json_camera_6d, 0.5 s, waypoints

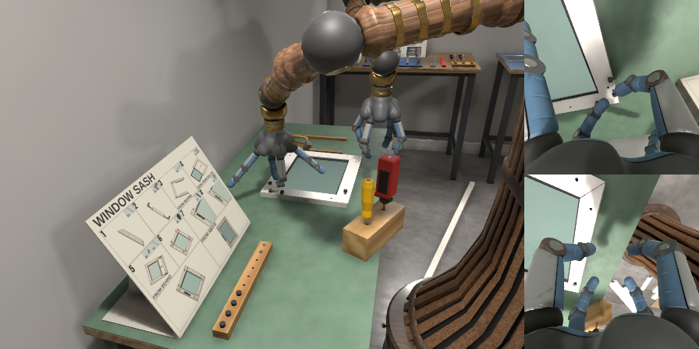R 379 -86 1294, 6 89 45, 71 28 -65, 84, tips 0 -52 178, 51 0 178, 0 52 179, -52 0 179. L 48 23 1237, 6 89 45, 20 43 -88, 22, tips 0 21 163, 146 0 158, 0 -20 163, -146 0 157. Base. Camera 653, -6 -89 -46
{"right": {"position": [0.379, -0.086, 1.294], "rotation": [0.702, -0.362, 0.614, 0.710, 0.282, -0.645], "gripper": 0.084, "thumb": [0.000, -0.052, 0.178], "index": [0.051, 0.000, 0.178], "middle": [0.000, 0.052, 0.179], "ring": [-0.052, 0.000, 0.179]}, "left": {"position": [0.048, 0.023, 1.237], "rotation": [0.978, -0.146, 0.148, 0.198, 0.435, -0.879], "gripper": 0.022, "thumb": [0.000, 0.021, 0.163], "index": [0.146, 0.000, 0.158], "middle": [0.000, -0.020, 0.163], "ring": [-0.146, 0.000, 0.157]}, "base": [0.000, 0.000, 0.000]}

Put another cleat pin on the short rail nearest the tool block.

{"right": {"position": [0.379, -0.086, 1.294], "rotation": [0.701, -0.363, 0.614, 0.710, 0.281, -0.646], "gripper": 0.084, "thumb": [0.000, -0.052, 0.178], "index": [0.051, 0.000, 0.178], "middle": [0.000, 0.051, 0.179], "ring": [-0.051, 0.000, 0.179]}, "left": {"position": [0.025, 0.024, 1.245], "rotation": [0.940, 0.101, -0.325, -0.335, 0.446, -0.830], "gripper": 0.022, "thumb": [0.000, 0.021, 0.163], "index": [0.146, 0.000, 0.158], "middle": [0.000, -0.020, 0.163], "ring": [-0.145, 0.000, 0.158]}, "base": [0.000, 0.000, 0.000]}
